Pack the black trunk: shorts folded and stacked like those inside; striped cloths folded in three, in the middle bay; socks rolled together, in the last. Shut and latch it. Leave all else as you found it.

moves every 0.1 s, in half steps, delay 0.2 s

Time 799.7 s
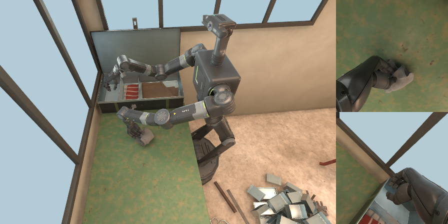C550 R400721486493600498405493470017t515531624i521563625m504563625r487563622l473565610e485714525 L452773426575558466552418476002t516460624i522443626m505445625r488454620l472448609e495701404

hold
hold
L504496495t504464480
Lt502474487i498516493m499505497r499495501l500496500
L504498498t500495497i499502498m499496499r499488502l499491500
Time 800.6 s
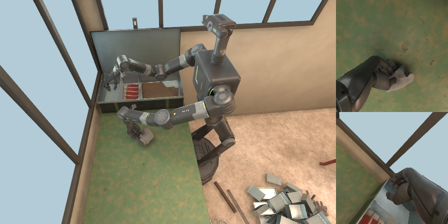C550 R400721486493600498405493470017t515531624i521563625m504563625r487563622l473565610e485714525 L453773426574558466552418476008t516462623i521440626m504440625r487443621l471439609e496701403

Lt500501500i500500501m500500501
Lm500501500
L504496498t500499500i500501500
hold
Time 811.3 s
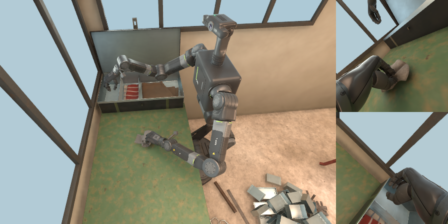C550 R400721486493600498405493470017t515531624i521563625m504563625r487563622l473565610e485714525 L468779419465590525573544447003t517462624i521444627m505446625r488452621l472451609e557721344

L496470505484494475500
L495472506483494476500
L491472508483494476500e438472507
L490474510484494475500e436474513
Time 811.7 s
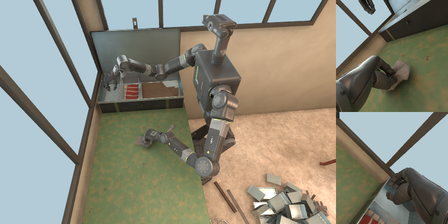C550 R400721486493600498405493470017t515531624i521563625m504563625r487563622l473565610e485714525 L469774419481597514581524446002t517463624i521445627m505446625r488453621l472451609e546713341

L488478508484494475500
L485482509484496475500
L484484508484496475500
L483486509484496475500r500503499
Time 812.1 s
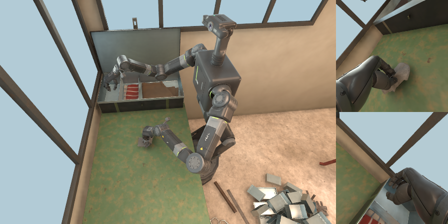C550 R400721486493600498405493470017t515531624i521563625m504563625r487563622l473565610e485714525 L467770420498600502585503448002t517463624i521445627m505446625r488453621l472451609e534708343

L481488511484494475500
L483490509486494479500
L485492506491496483500r501503499
L492496504493498489500
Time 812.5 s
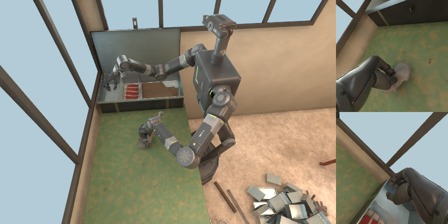C550 R400721486493600498405493470017t515531624i521563625m504563625r487563622l473565610e485714525 L464767421516598492586482452002t517463624i521445627m505446625r488454621l472451609e523706350

hold
L502498501
hold
hold
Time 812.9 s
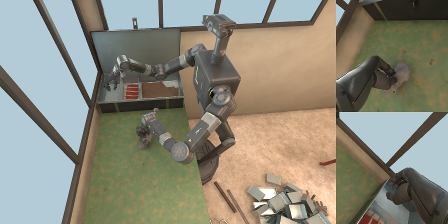C550 R400721486493600498405493470017t515531624i521563625m504563625r487563622l473565610e485714525 L462767422524596487585472455002t517463624i521445627m505446625r488455621l472451609e518705354

hold
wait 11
L497498500498498493500
L492498501496496489500
L485498503492494484500
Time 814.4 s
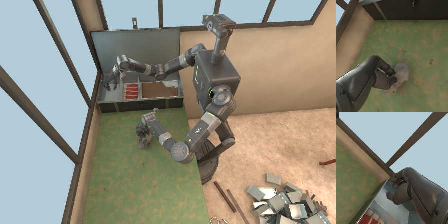C550 R400721486493600498405493470017t515531624i521563625m504563625r487563622l473565610e485714525 L462767422524596487585472455002t517463624i521445627m505446625r488455621l472451609e518705354

L482500503489494478500
L478500503487494477500
L479500501487492477500
L479500501489492476500
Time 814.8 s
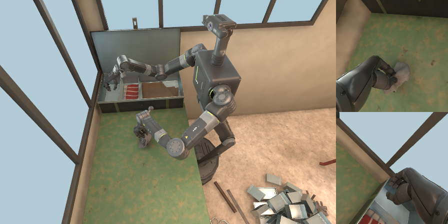C550 R400721486493600498405493470017t515531624i521563625m504563625r487563622l473565610e485714525 L459767422537591483582459460002t517463624i521445627m505446625r488455621l472451609e512704359

L479502501489492476500
L477502500490492477500
L477506500489492478500
L476510499491492480500
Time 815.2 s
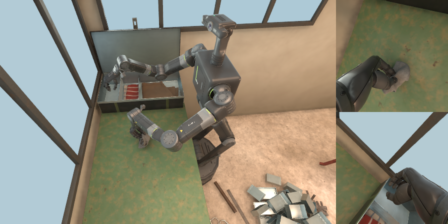C550 R400721486493600498405493470017t515531624i521563625m504563625r487563622l473565610e485714525 L455767422553582478575442468002t517463624i521445627m505446625r488455621l472451609e505702370

L476514499492492478500
L476520499492490478500
L474522500492492481500
L476520499492494484500
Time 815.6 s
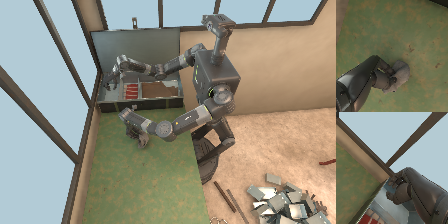C550 R400721486493600498405493470017t515531624i521563625m504563625r487563622l473565610e485714525 L450770422567571478566429476002t517463625i521445627m505446625r488455621l472451609e499701383

L485512496494494488500
hold
hold
hold
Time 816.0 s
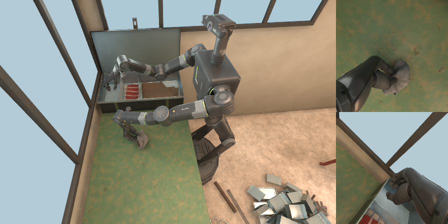C550 R400721486493600498405493470017t515531624i521563625m504563625r487563622l473565610e485714525 L446773422576561479559421483002t517463624i521445627m505446625r488455621l472451609e494698407

hold
hold
L506498499
Lt504461480
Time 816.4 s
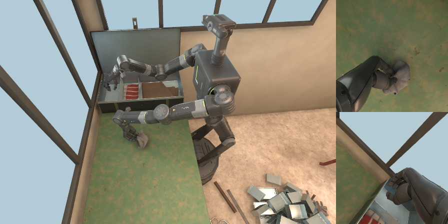C550 R400721486493600498405493470017t515531624i521563625m504563625r487563622l473565610e485714525 L446773421576562478559421483002t517463625i521445627m505446625r488456621l472451609e494698409

Lt502472487i498518492m499504497r500496500l499495501
Lt499493497i500499499m499494500r500490501l499489501
Lt499509500i502493498m500487501r499478503l499482501
Lt500513500i505488499m500488501r500483501l500488500
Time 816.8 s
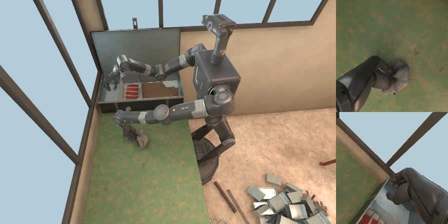C550 R400721486493600498405493470017t515531624i521563625m504563625r487563622l473565610e485714525 L446773422576562478559421483003t515462624i517444627m504445624r488453621l472448610e494698409

Lt500514500i502489498m500491500r500491499l501495499
Lt500506500i501494500m500497500r500495499l501496499
Lt500501500i500499500m500501500r500497500
Lt500498500m500501500
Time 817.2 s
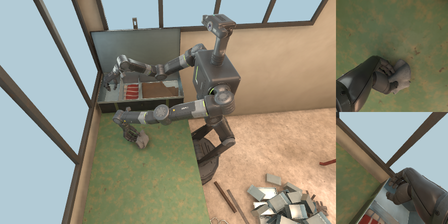C550 R400721486493600498405493470017t515531624i521563625m504563625r487563622l473565610e485714525 L446773422576561478559421483028t515475624i522432625m504432625r488435621l472434610e494698409

L504496498i499501500
hold
L504494498
L503492500
L497488500e498484544
L497484500e500476571
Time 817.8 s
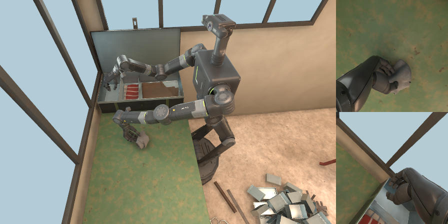C550 R400721486493600498405493470017t515531624i521563625m504563625r487563622l473565610e485714525 L446773422576561478559421483026t515474624i521432625m504432625r488432622l472431609e494698409

L502486501e500480554
Le501492518
hold
hold
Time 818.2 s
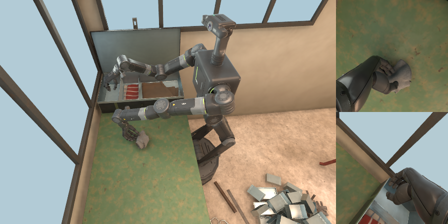C550 R400721486493600498405493470017t515531624i521563625m504563625r487563622l473565610e485714525 L445771422576562478559421483026t515474624i521432625m504432625r488432622l472431609e494694418

hold
hold
hold
hold
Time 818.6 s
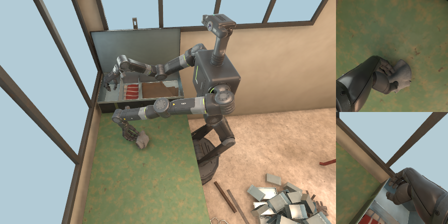C550 R400721486493600498405493470017t515531624i521563625m504563625r487563622l473565610e485714525 L445771422576561478559421483026t515474624i521432625m504432625r488432622l472431609e494694419

hold
L505496497
hold
hold
hold
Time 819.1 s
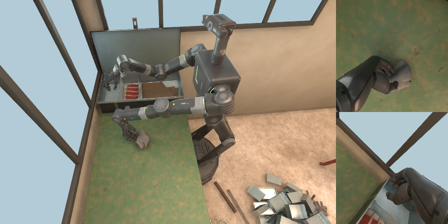C550 R400721486493600498405493470017t515531624i521563625m504563625r487563622l473565610e485714525 L445771422576561478559421483026t515474624i521432625m504432625r488432622l472431609e494694419

L496492499502500504500t500506500i500495500m500495500r500495500l500494500e496512441
L496488499504502508500t500511500i500489500m500489500r500489500l500489500e496520389
L508482493504502511500t500515500i500485500m500485500r500488500l501486500e503522364
L518474494505502517500t500517500i500484500m500483500r500486500l501487500
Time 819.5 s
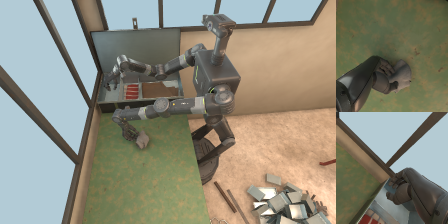C550 R400721486493600498405493470017t515531624i521563625m504563625r487563622l473565610e485714525 L444771422575562478560422483029t515475624i521431625m504431625r488431622l472429610e494695415

L517464495507502526500t500517500i500484500m500484500r500484500l500485497
L514460498511502532500r500487500
L516464500511500534500
L518468499512500533500
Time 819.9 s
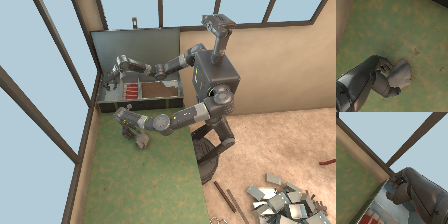C550 R400721486493600498405493470017t515531624i521563625m504563625r487563622l473565610e485714525 L445767421566572479569430479069t515495624i521411625m504411625r488412622l472410609e496698388

L522472497512500533500
L524474496511500534500
L525478494511500534500
L523478493511498534500
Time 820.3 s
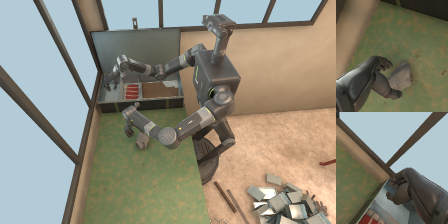C550 R400721486493600498405493470017t515531624i521563625m504563625r487563622l473565610e485714525 L447761421547587485583451474080t515501624i521406625m504406625r488405622l472406607e503698369

L523480493512498533500
L523480493511498534500e548504446
L526484490511496534500e550504450
L523488490509496530500
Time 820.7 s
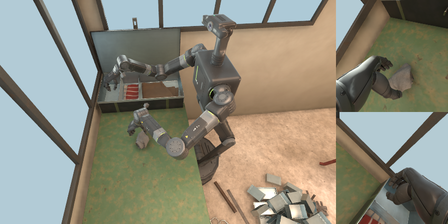C550 R400721486493600498405493470017t515531624i521563625m504563625r487563622l473565610e485714525 L451757420524597492593475472080t515501624i521406625m504406625r488405622l472406607e513700356

L519492492507498523500
L512494497504500514500
hold
hold
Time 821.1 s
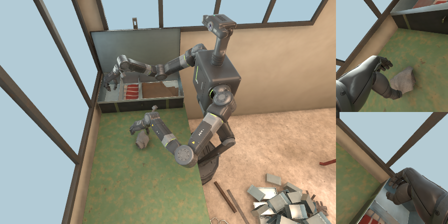C550 R400720486493600498405493470017t515531624i521563625m504563625r487563622l473565610e485714525 L454754418502600499596498473080t515501624i521406625m504406625r488405622l472406607e522701347

L500498500500500500500
hold
L503500500t500503500i500497500m500497500r500497500l500497498
L501508498t500505500i500495500m500495500r500495500l500495498
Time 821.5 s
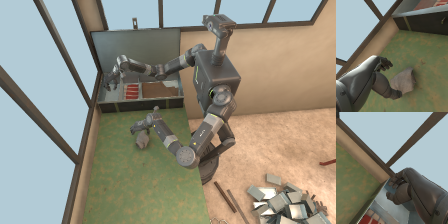C550 R400721486493600498405493470017t515531624i521563625m504563625r487563622l473565610e485714525 L454754418500600500596500473080t515501624i521406625m504406625r488405622l472406607e523701347

L500520497
L498534496500498500500
L499544494
L499550494500498500500
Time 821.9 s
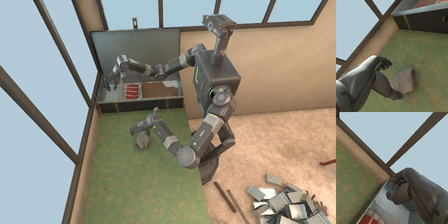C550 R400721486493600498405493470017t515531624i521563625m504563625r487563622l473565610e485714525 L454757418500600500596500473090t515506624i521401625m504401625r488401622l473402606e524702347

L498550496500498500500
L500548497
L500548500
L501550498
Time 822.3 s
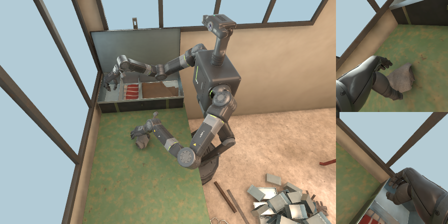C550 R400721486493600498405493470017t515531624i521563625m504563625r487563622l473565610e485714525 L453767417500600500597500475090t515506624i521401625m504401625r488400622l472401605e525707348

L501548498
L502538501
L502524501e499506507
L503512500e498500503
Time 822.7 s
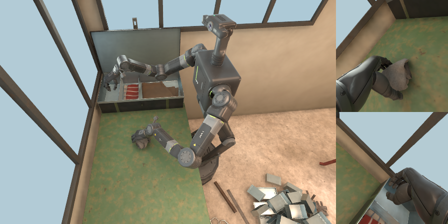C550 R400721486493600498405493470017t515531624i521563625m504563625r487563622l473565610e485714525 L453778416500600500597500475090t515506624i521401625m504401625r488400622l472401605e527711351

hold
hold
hold
hold
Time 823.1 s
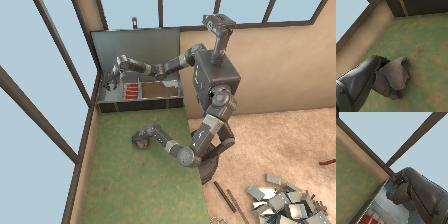C550 R400721486493600498405493470017t515531624i521563625m504563625r487563622l473565610e485714525 L453780416500600500597500475090t515506624i521401625m504401625r488400622l472401605e527712352

L500498500
L499498502
L498498503
L499498502
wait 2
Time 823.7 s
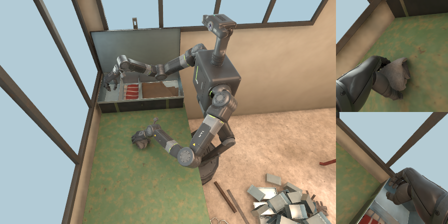C550 R400721486493600498405493470017t515531624i521563625m504563625r487563622l473565610e485714525 L453781416500600500597500475090t515506624i521401625m504401625r488400622l472401605e526712352

Lt500496500i500504500m500503500r500502500l500503501
Lt500490500i500509500m500509500r500508500l500508503
Lt500487500i500512500m500512500r500511500l500512503
Lt500488500i500512500m500512500r500511500l499512501
Lt500488500i500512500m500512500r500511500l499508499
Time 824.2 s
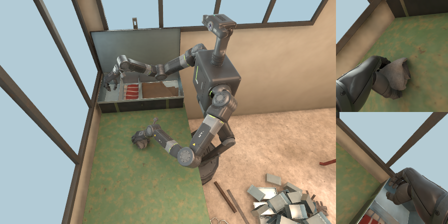C550 R400721486493600498405493470017t515531624i521563625m504563625r487563622l473565610e485714525 L453780416500600500597500475076t515499624i521408625m504407625r488406622l473410609e526712352

Lt500488500i500512500m500512500r500511500l500505498
Lt500489500i500512500m500512500r500512500l500507499
Lt500490500i500512500m500512500r500512500l500512500
Lt500491500i500512500m500512500r500513500l500513500
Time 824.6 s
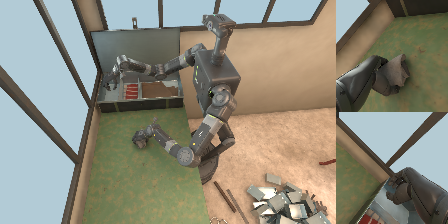C550 R400721486493600498405493470017t515531624i521563625m504563625r487563622l473565610e485714525 L453780416500600500597500475046t515484624i521423625m504423625r488421622l473422609e526712352

Lt500490500i500512500m500512500r500513500l500510500
Lt500489500i500506500m500506500r500506499l500505500
Lt500497499m500501499r500507499l500504500
Lt501483495i500512497m500506498r500508500l500507500
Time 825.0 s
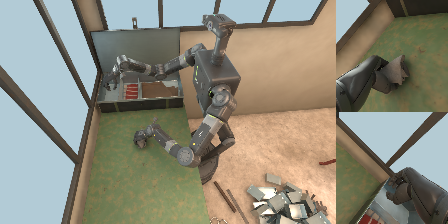C550 R400721486493600498405493470017t515531624i521563625m504563625r487563622l473565610e485714525 L453780416500600500597500475023t515475625i521437626m504437626r488437622l472436609e526712352

Lt503470488i499520493m501511496r500508500
Lt503466486i499521492m501512496
Lt503470488i499518493m500509497
Lt502473489i499517493m500508497l500501500
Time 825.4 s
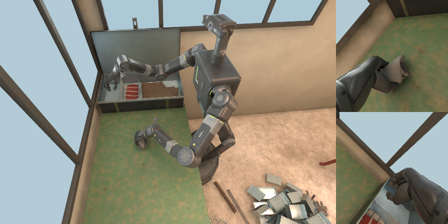C550 R400721486493600498405493470017t515531624i521563625m504563625r487563622l473565610e485714525 L453780416500600500597500475012t516468623i521441625m504441625r487444622l472443609e526712352

Lt502476491i499516494r500504499l500502500
Lt501481494i499514496m501507498l500503500
Lt500485495i499512496m500506498r500504499
Lt500488497i499510497m500505498r500504499
Lt499491498i500508498m500504499
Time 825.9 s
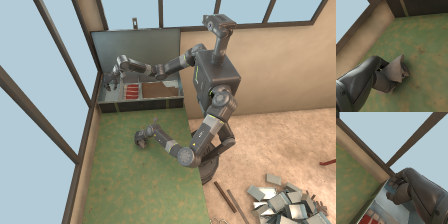C550 R400721486493600498405493470017t515531624i521563625m504563625r487563622l473565610e485714525 L453780416500600500597500475013t516469624i521441626m504441626r487445622l472446609e526712352

Lt499493498i500507498
Lt499492498l500501500
Lt499493499i499506498m500503499
L502496501t499494499i499505499
L502482501m500502499
L503464500t499494499r501502500
L501444498
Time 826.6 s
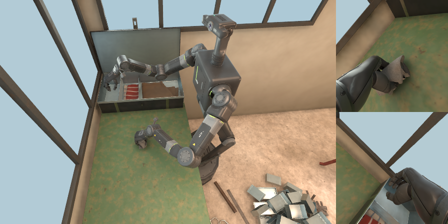C550 R400721486493600498405493470017t515531624i521563625m504563625r487563622l473565610e485714525 L453780416500600500597500475016t516473625i521441626m504443626r487447622l472448609e526712352

L501432498r501502500
L502430501i500504499
L502442501r500502499
L502464501
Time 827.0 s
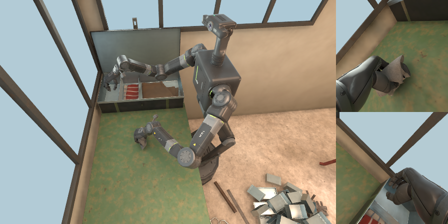C550 R400721486493600498405493470017t515531624i521563625m504563625r487563622l473565610e485714525 L453771416500600500597500475016t516473625i521441627m504443626r487448622l472448609e526709349

hold
hold
hold
hold
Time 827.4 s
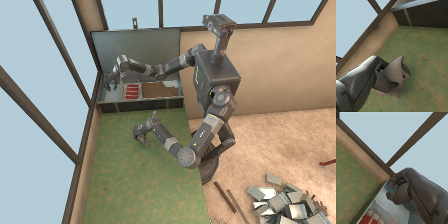C550 R400721486493600498405493470017t515531624i521563625m504563625r487563622l473565610e485714525 L453763416500600500597500475017t516473625i521441627m504443626r487449622l472448609e525706348

hold
hold
hold
hold
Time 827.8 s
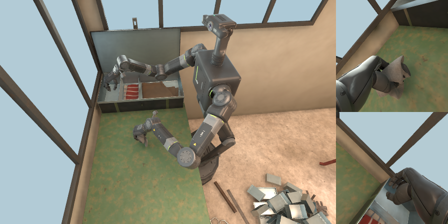C550 R400721486493600498405493470017t515531624i521563625m504563625r487563622l473565610e485714525 L453763416500600500597500475017t516473625i521441627m504443626r487449622l472448609e525706348

hold
L502480494
L502460488e498476486
L499450482e499470482
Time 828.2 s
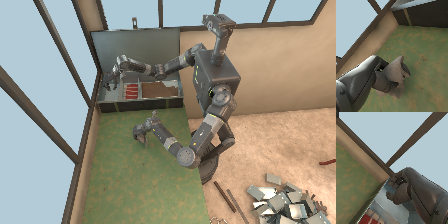C550 R400721486493600498405493470017t515531624i521563625m504563625r487563622l473565610e485714525 L453763416500600500597500475017t516473625i521441627m504443626r487449622l472448609e525706348

L499452479e502470481
L500452472
L499452466
L500458462
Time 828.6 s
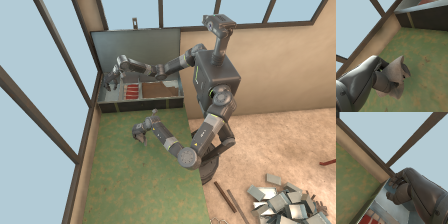C550 R400721486493600498405493470017t515531624i521563625m504563625r487563622l473565610e485714525 L453755413500600500597500475017t516473625i521441627m504443626r487449622l472448609e525701345

L499458456
L497458449
L497460446
L497462439500498500500
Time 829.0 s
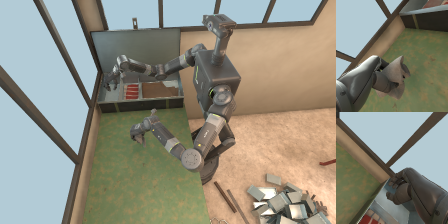C550 R400721486493600498405493470017t515531624i521563625m504563625r487563622l473565610e485714525 L452746405500600500597500475017t516473625i521441627m504443626r487449622l472448609e528695340

L497462433
L496464428
L494466424
L495470419
